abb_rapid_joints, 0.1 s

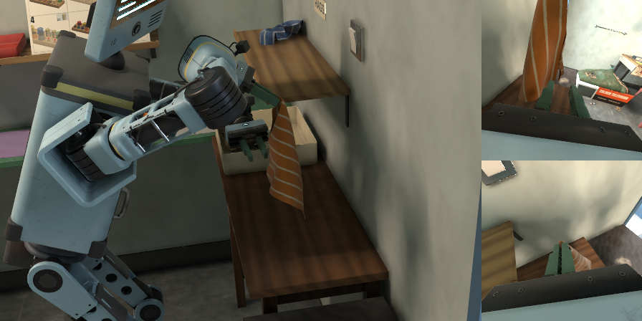R joints 142 29 -91 126 -115 105 106, 482 -121 408, 80 -22 -56, -26 -97 0, 3. L joints 76 38 -66 117 -92 27 -26, 442 -43 227, 14 -96 -23, -99 -14 -2, 30. Torso joints 433. Base. Camera 252 -1578 994, 8 89 -45, 99 -13 -8
T_ROB_R: MoveAbsJ [142.2,28.6,-90.6,126.4,-114.8,105.3,106.1], vmax, fine, tool0;
T_ROB_R: g_MoveTo 3.3;
T_ROB_L: MoveAbsJ [75.9,37.7,-65.8,117.1,-91.9,27.5,-26.0], vmax, fine, tool0;
T_ROB_L: g_MoveTo 29.6;
Set_torso [432.6];
Set_base [0.0,0.0,0.0];

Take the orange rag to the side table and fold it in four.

T_ROB_R: g_MoveTo 5.0;
T_ROB_L: MoveAbsJ [76.2,34.1,-65.9,113.4,-88.1,28.5,-30.8], vmax, fine, tool0;
T_ROB_L: g_MoveTo 26.6;
Set_base [0.0,-0.1,0.0];
